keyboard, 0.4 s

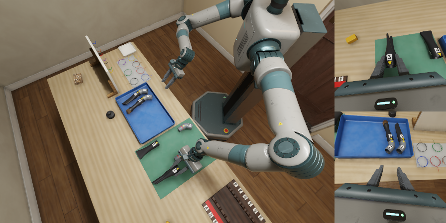R -24 898 639, -53 82 -22, -39 0 92, 51. L 32 916 68, -52 79 -33, -54 0 84, 36. Camera 995, -1 90 43, 100 1 0

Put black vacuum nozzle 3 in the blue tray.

R> a1 f5 s1 L> a23 f1 w91 e2 x36
